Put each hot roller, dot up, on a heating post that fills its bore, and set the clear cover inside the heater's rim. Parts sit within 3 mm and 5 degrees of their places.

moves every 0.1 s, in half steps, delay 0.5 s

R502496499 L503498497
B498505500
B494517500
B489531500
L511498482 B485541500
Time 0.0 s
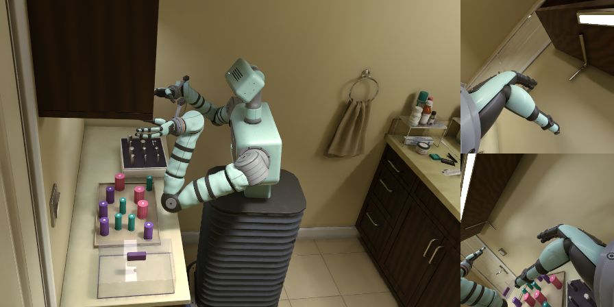C533 R458713671511498401401489489081t513490603i518589604m503590605e525765746 L453684562401492492492507599080t513510603i518411604m503411605e486757562

B484544500
B486539500
B490527500
R493504517 B496512500
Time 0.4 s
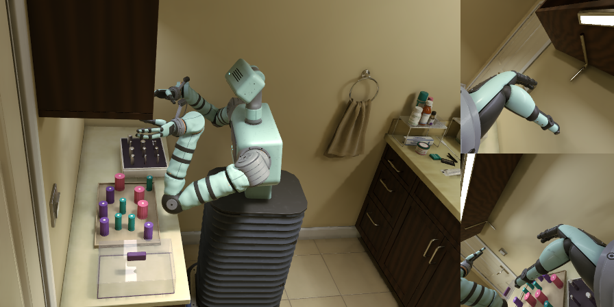C533 R460713668511497401401489489081t513490603i518589604m503590605e526765743 L454684559401493492492508599080t513510603i518411604m503411605e487757558

hold
hold
hold
hold
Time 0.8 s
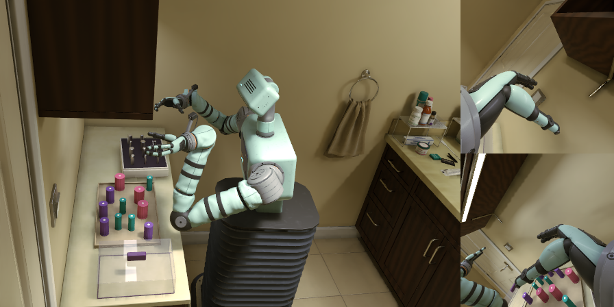C533 R470712645511499401401489489081t513490603i518589604m503590605e535765723 L465684536401492492492506600080t513510603i518411604m503411605e496757539

hold
hold
hold
hold
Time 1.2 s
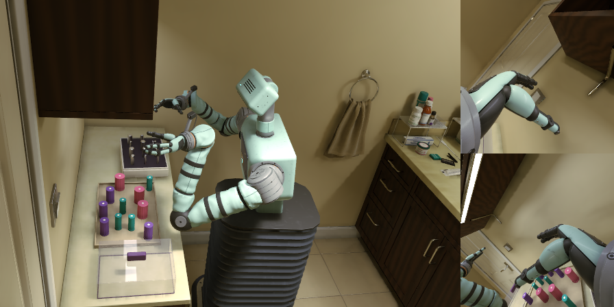C533 R468713649511497401401489489081t513490603i518589604m503590605e536765722 L463684540401493493492507599080t513510603i518411604m503411605e496757538

hold
R489508480504502499500t500502501i500498501m500497500 L487508486500506494500t500498501i500502501m500503500
R473520462509504498500t500508501i500492501m500492500 L470520473498512485500t500492501i500508501m500508500
R457532445515508498500t500511501i500489501m500488500 L461528467496516478500t500489501i500511501m500512500e515522490
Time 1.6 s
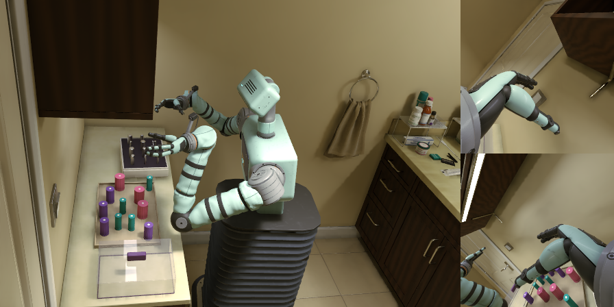C533 R469713647511498401401489489081t513490603i518589604m503590605e536765722 L464684538401492492492507599080t513510603i518411604m503411605e496757538

R445540435520512495500t500512500i500489500m500488500e441482488 L459530468496518476500t500488500i500512500m500512500
R442544432524516494500t500509501i500496501m500498500e432486477 L462528471495520474500t500488500i500511500m500512500
R444544431528518495500t500501500i500499500m500499500e426490466 L466528472495520474500t500488500i500511500m500512500
R446544431531518494500t500505500i500498500m500499500e426494453 L466532474495520474500t500486500i500512500m500512500
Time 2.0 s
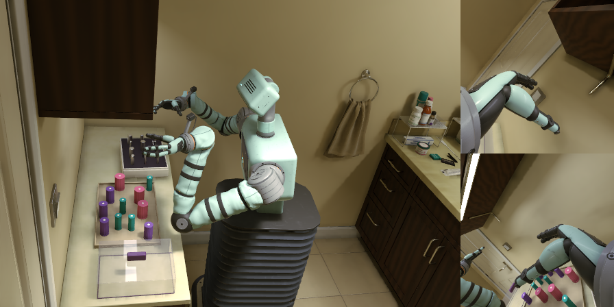C533 R466715644510500400401490490081t513492604i518586605m503587605e532764722 L460686536400498497497508600080t513508604i518414605m503414605e498759536

R446546433531520492500t501517499i500489500m500493500e426498445 L469536475497520474500t500498500i500501500m500502500
R446548433533520492500t500500499i500501500m500498500e429500439 L479536480497516481500t500490499i500505499m500502499
R447550436533520494500t500496500i500501500m500499500 L487532488497510487500t500499500i500503500m500502500
R448552438533520494500 L495516495t500497500i500505500m500505500
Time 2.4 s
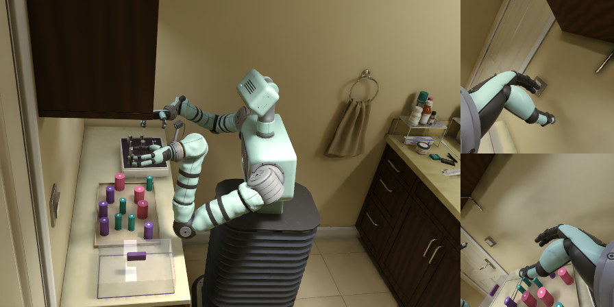C533 R452726629500517402400495499062t513504605i518577606m503578605e518761717 L451694530402518511513511598051t513493605i518429606m503429605e500762534

R448556438531520494500 L502504499t500499500i500503500
R450560439529518493500 Lt500492499i500505499
R455566444528516495500 Lt501480495i500512497m500505498
R461572452524514496500 Lt500498500i500501500m500501500
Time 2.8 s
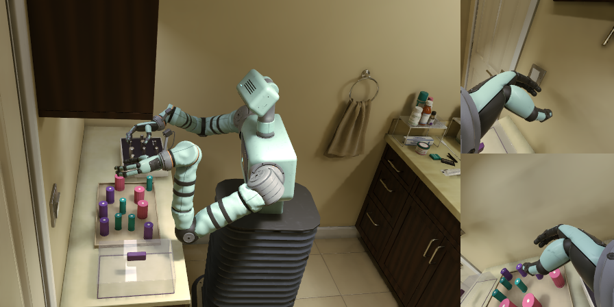C533 R441737617490537408401499510050t513511604i518573606m503574605e506761708 L445702527408532521526511596038t513485604i518435605m504433605e502763531

R471572461519512497500 Lt500506501i500497501
R483562477513508497500
R492550490507506498500
R499528498
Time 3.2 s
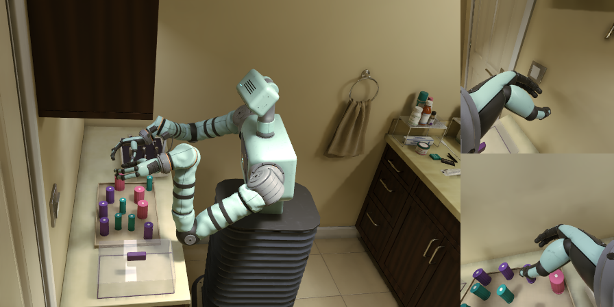C533 R429751603482557420403501523058t513504605i518575606m503575605e495761692 L445704527408533522527511596028t513480604i518440605m504438605e503765531

Li500499500
hold
hold
hold
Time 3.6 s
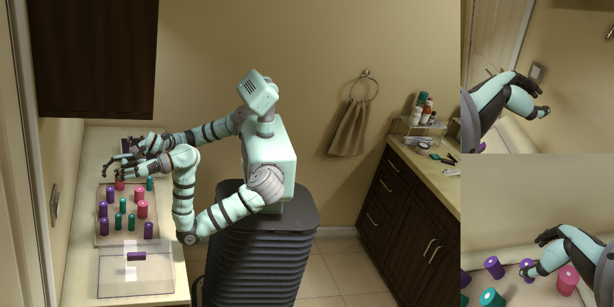C533 R423768596478567429405500530058t513504605i518575606m503575605e493765680 L445704526408533522527511596030t513482604i518440605m504439605e503765531

hold
R504494499 L504494501
R504492499
L504494501
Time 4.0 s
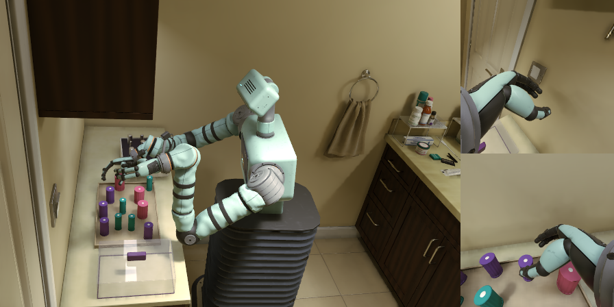C533 R423769596477567430405500531058t513504605i518575606m503575605e493765679 L445704527408533522527511596031t513483604i518439605m504439605e503765531

hold
hold
R495524488t500501500m500497500e498502491
R490546477t500507500i500494500m500492500e501508482
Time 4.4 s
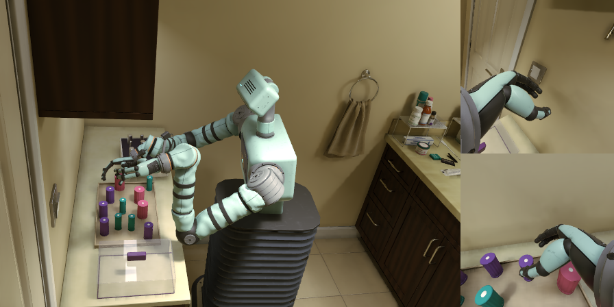C533 R423768596477567430405500531058t513504605i518575606m503575605e493765679 L445703527408533522527511596031t513483604i518439605m504439605e503765531

R495542482t500511500i500490500m500488500
R500530492t500510500m500488500
R501514498t500510500i500490500m500488500
R502502501t500510500m500495500
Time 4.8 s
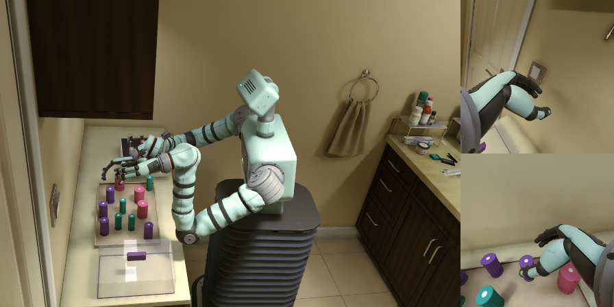C533 R422771595477567430405500531058t513504605i518575606m503574605e493765678 L445703527408533522527511596031t513483604i518439605m504439605e502764531

Rt500505500i500493500m500495500
Rt500500499i500497499m500499499
Rt500503499i500495499m500497499
R502494501t500508498i500494499m500497499
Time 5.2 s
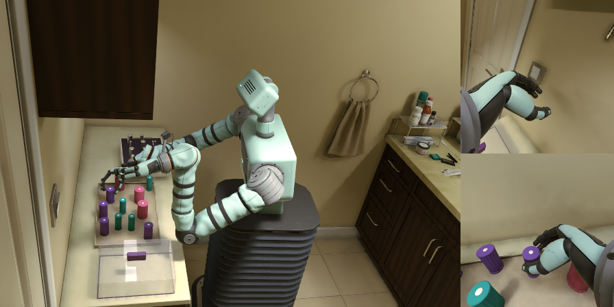C533 R421778592477567430405500531035t513515605i518564606m503561605e494768676 L445703526408533522527511596031t513483604i518439605m504439605e502764531

R504476501t501512497i500494498m500497499
R503456505t501511498m500497499
R505432512t501511498i500493498m500495499
R506416522e479466515
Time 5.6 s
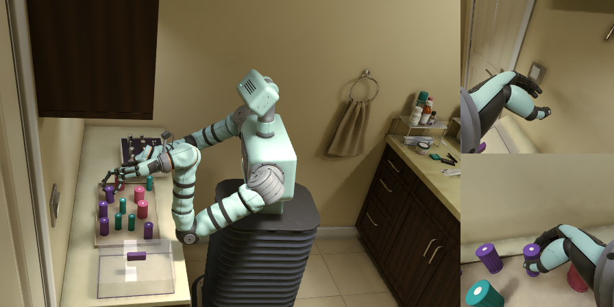C533 R421778592477567430405500531028t513517605i518559605m503558605e494768676 L445703527408533522527511596031t513483604i518439605m504439605e502764531

R510416540502502501500e481464530
R514422556
R517440573502504499500
R520458586504506499500
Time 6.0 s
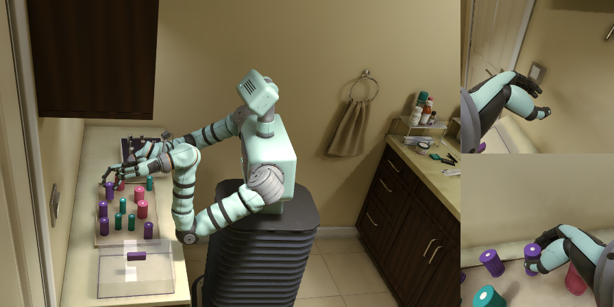C533 R421770594477567430405500531026t513519604i518558605m503557605e492765677 L445703526408533522527511596031t513483604i518439605m504439605e502764531

R522476593504504499500
R524488596502504499500
R523496597502506499500
R522498595505506497500
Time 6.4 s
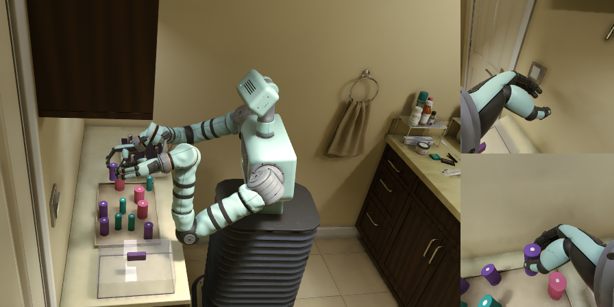C533 R424754606476568431406500533026t513519604i518558605m503556605e490759686 L445703526408533522527511596031t513483604i518439605m504439605e502764531

R520502588
R518506578502502499500
R515510560
R510512540
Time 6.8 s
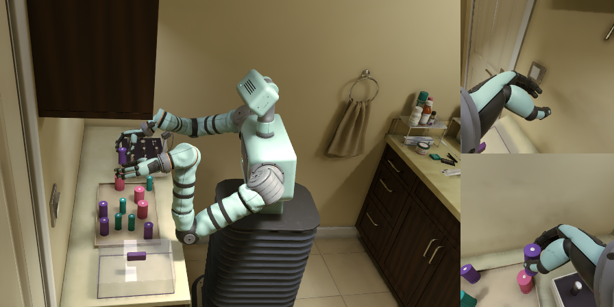C533 R429751627473570434407499537026t513518604i518557605m503556605e498757702 L445703527408533522527511596031t513483604i518439605m504439605e502764531

R505506518
R503500505
hold
hold
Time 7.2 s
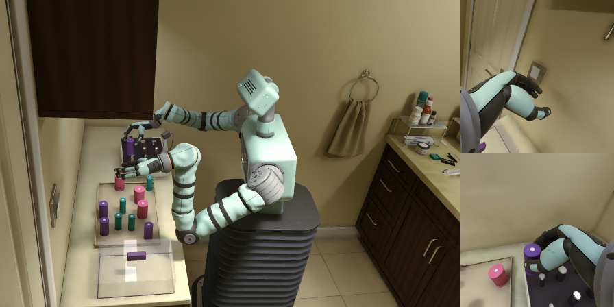C533 R432752642473571435408500538026t513518604i518557605m503556605e506756712 L445703527408533522527511596031t513483604i518439605m504439605e502764531

hold
hold
hold
hold
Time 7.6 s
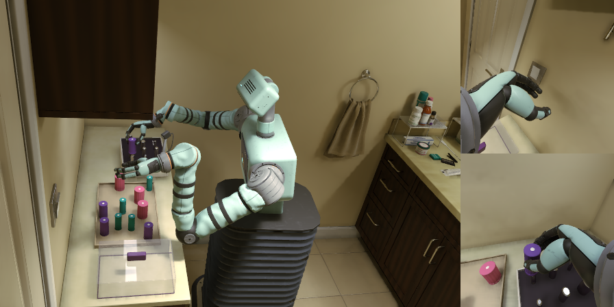C533 R433754647473571435408500538026t513518604i518557605m503556605e511756716 L445703527408533522527511596031t513483604i518439605m504439605e502764531

R503496497
hold
hold
hold
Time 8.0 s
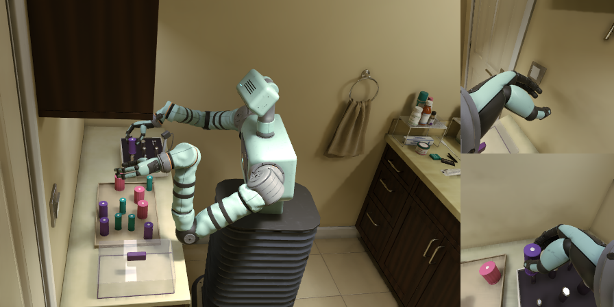C533 R433754647473572436408500538026t513518604i518557605m503556605e511756716 L445703527408533522527511596031t513483604i518439605m504439605e502764531

R507504498507502506500
R509510496512502509500
R505514497509500506500
R502518499503500503500
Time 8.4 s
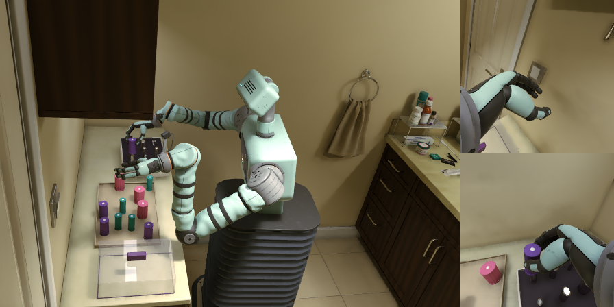C533 R433754646473572436408500538026t513518604i518557605m503556605e511756716 L445703527408533522527511596031t513483604i518439605m504439605e502764531

R502522499
R502528499
R502534499
R502536499
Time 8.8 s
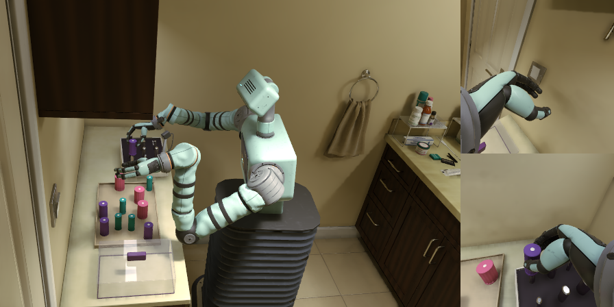C533 R434756646469574440408493539026t513518604i518557605m503556605e512758716 L445703527408533522527511596031t513483604i518439605m504439605e502764531

R502530499
R502522499
hold
R502500499
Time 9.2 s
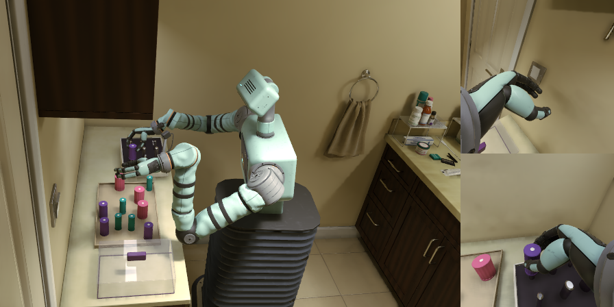C533 R434763646469574440408493539026t513518604i518558605m503556605e515762715 L445703527408533522527511596031t513483604i518439605m504439605e502764531

hold
hold
R502494501t501509498i499496499
R502492501t500503500i500499500m500499500
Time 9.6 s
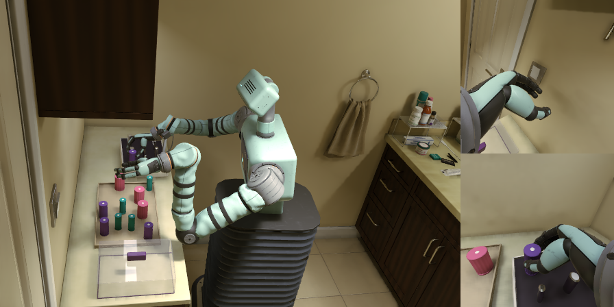C533 R434769646469574440408493539026t513518604i518557605m503556605e517764714 L445703527408533522527511596031t513483604i518439605m504439605e502764531

R502492499t500499500i500501500m500501500
R502488499t500499500m500502500
R502468499t500498500i500502500m500502500
R502448494t500498500i500502500m500503500
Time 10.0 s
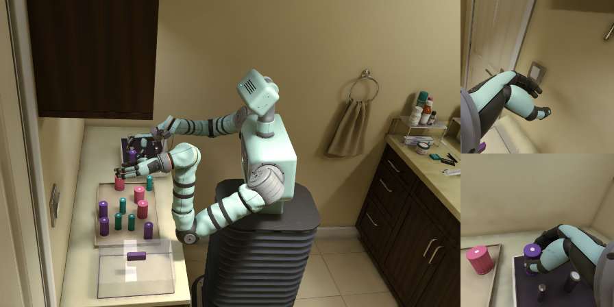C533 R434769646469574440408493539026t513518604i518558605m503556605e517764714 L445703527408533522527511596031t513483604i518439605m504439605e502764531

R493446463498500499500t500495500i500506500m500507500
R486456430494502498500t500490500i500511500m500512500
R483478410493502496500t500486500i500516500m500516500
R483498404493502496500t500488500i500514500m500514500e446512425
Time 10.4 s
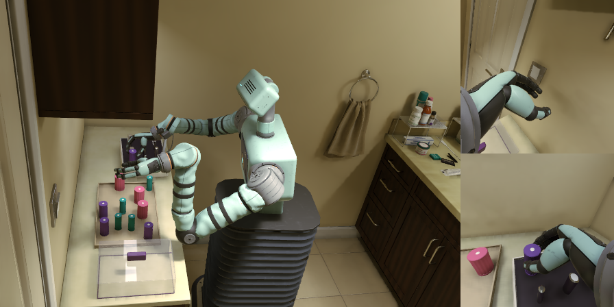C533 R434767646469574440408493539029t513517605i518559605m503558605e517764714 L445703527408533522527511596031t513483604i518439605m504439605e502764531

R484524415492502498500e468520433
R489544435492502498500e491528448
R495550464494502498500e506528469
R500546485e514524487
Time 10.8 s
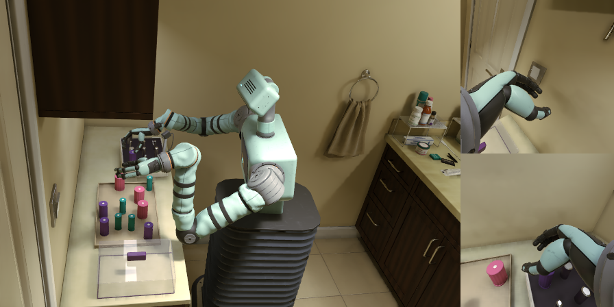C533 R431757633470572438408496540050t513508605i518570605m503570606e504762705 L445703527408533522527511596031t513483604i518439605m504439605e502764531

R503526497e511514497
Re504504501
R502498501
hold
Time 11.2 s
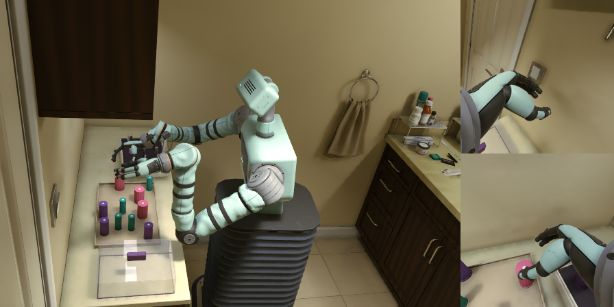C533 R427766618470570435409500542066t513500605i518578605m503578606e500767693 L445703526408533522527511596031t513483604i518439605m504439605e502764531

hold
hold
R497518489498500501500t500505500i499494500m500495500
R493540479t500510500i499488500m500489500
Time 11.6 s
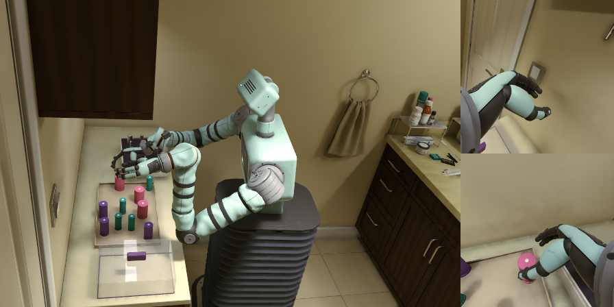C533 R427769618470569435409500542066t513500605i518579605m503578606e501768693 L445703527408533522527511596031t513483604i518439605m504439605e502764531

R496538484t500511500i500488500m500488500
R500528492t500511500i500488500m500488500
R501514498t500510500i500495500m500494500
Rt500509500i500495500m500494500
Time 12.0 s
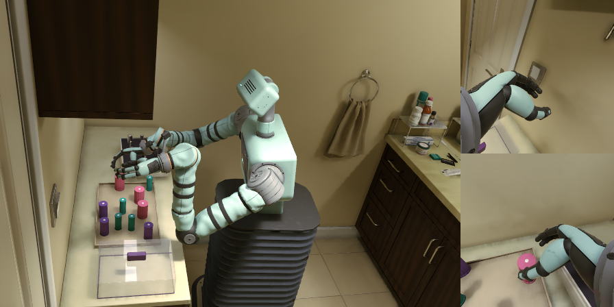C533 R427770617470569434409500542066t513500605i518578605m503578606e501768693 L445703527408533522527511596031t513483604i518439605m504439605e502764531

Rt500498500i500496500m500496500
Rt500501499m500498499
Rt500506499i500495499m500498499
R502494501t501512498i500495499m500498499
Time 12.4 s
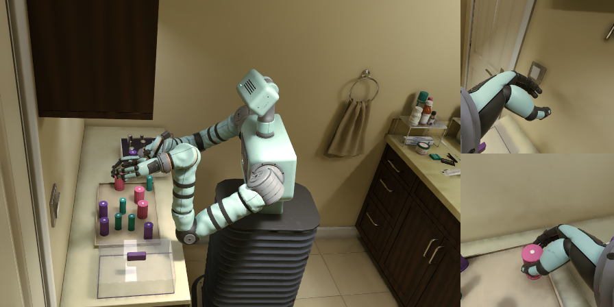C533 R426778614470569434409500542038t513513605i518563605m503564606e503772690 L445703527408533522527511596031t513483604i518439605m504439605e502764531

R504476501
R504456501t501512498i500493499m500495499
R502432501e472474497
R501416502i499492498e466464497
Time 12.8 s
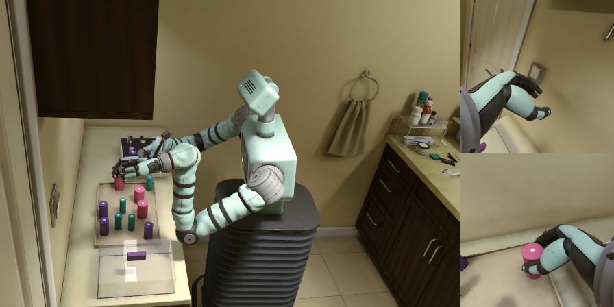C533 R426778614470569434409500542036t513513605i518561605m503561605e503772690 L445703527408533522527511596031t513483604i518439605m504439605e502764531

R503408513502502501500e466462501
R505410528502504499500e473460509
R508428556
R510452579502504501500
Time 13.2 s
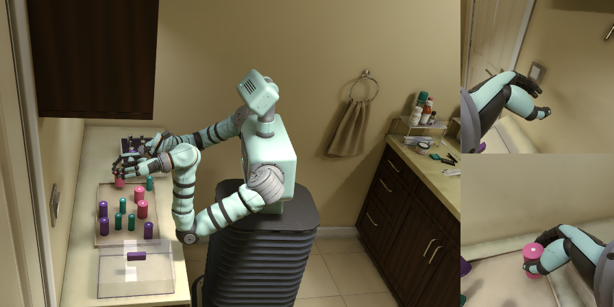C533 R426770615470569434409500542034t513515604i518561605m503561605e500769690 L445703527408533522527511596031t513483604i518439605m504439605e502764531

R510474592502504499500
R509490596502504499500
R509496598502506499500
R509498596
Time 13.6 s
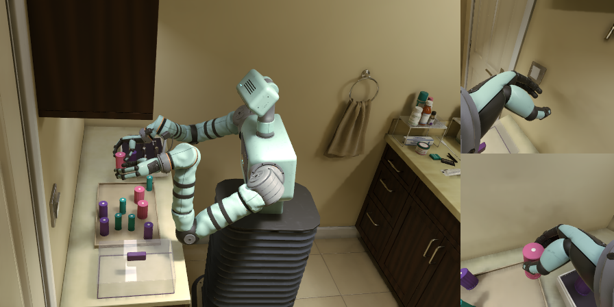C533 R426753619469569435410500543033t513515604i517561605m503561605e495763691 L445703526408533522527511596031t513483604i518439605m504439605e502764531

R508502585502502501500
R507508572502502501500
R505518549
R504524524
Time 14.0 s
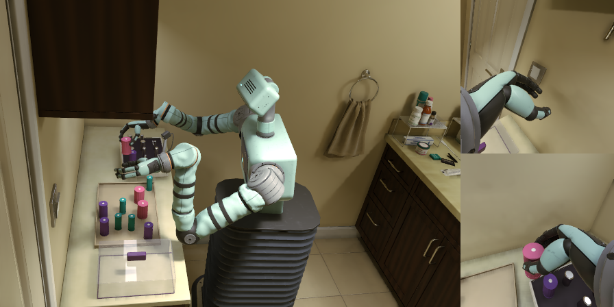C533 R428749643467571437412500547033t513515604i517561605m503561605e504758708 L445703527408533522527511596031t513483604i518439605m504439605e503764531

R502516507500502500500
L503498497
hold
hold
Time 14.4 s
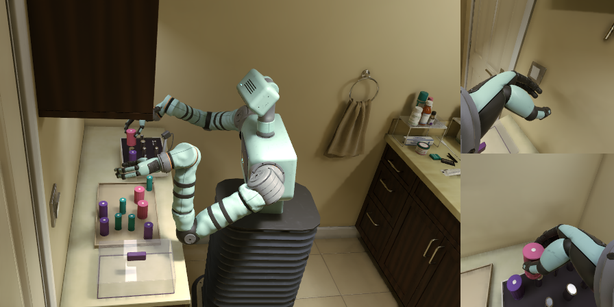C533 R430751659466571438412500548033t513515604i517561605m503561605e514757717 L445703527408533522527511596031t513483604i518439605m504439605e503764531

R505502495505500505500
R506508491509500513500
R506512493
R503518497
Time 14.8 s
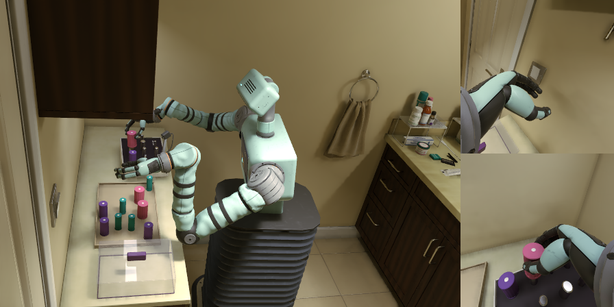C533 R430754660466571439413500549033t513515604i517561605m503561605e516759718 L445703527408533522527511596031t513483604i518439605m504439605e503764531

R502524499
R502528499
R502532499t500511498i500493499m501496499
R502536499
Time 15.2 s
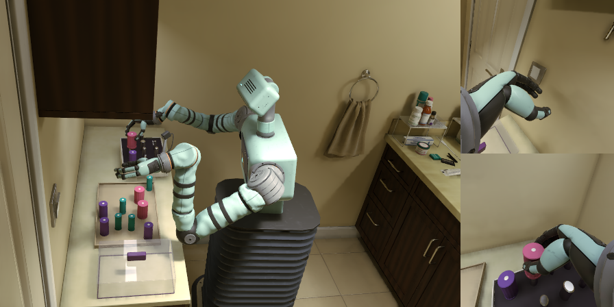C533 R430756659462571441413493548033t513515604i517561605m503561605e518761717 L445703527408533522527511596031t513483604i518439605m504439605e503764531

R502530499
R502522499
R502510499502500501500
R502500499
